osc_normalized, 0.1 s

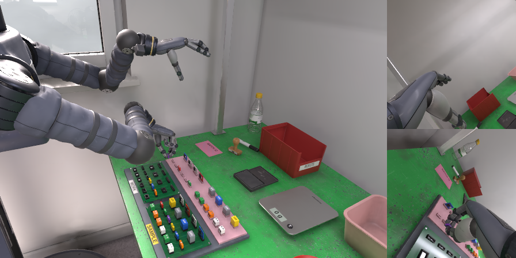R 517 38 821, 1 -41 -91, 100 -5 3, 1, tips 15 38 124, 24 54 125, 7 54 125, -10 41 58, -21 41 52. L 587 -26 1191, 64 -19 -74, -72 20 -67, 96, tips 15 12 123, 21 -106 124, 4 -106 125, -13 -107 122, -28 -104 102. Base. Camera 164 -823 1421, 42 78 -46, 89 -46 3

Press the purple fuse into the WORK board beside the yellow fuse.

[-0.127, -0.064, -0.001, 0.003, -0.002, 0.001, 1.00, 0.000, 0.000, 0.000, 0.000, 0.000, 0.000, 0.000, 0.000, 0.000, 0.000, 0.000, 0.000, 0.000, 0.000, 0.000, 0.000, 0.000, 0.000, 0.000, 0.000, 0.000, -1.00, 0.000, 0.000, 0.000, 0.000, 0.000, 0.000, 0.000, 0.000, 0.000, 0.000, 0.000, 0.000, 0.000, 0.000, 0.000, 0.000, 0.000, 0.000]
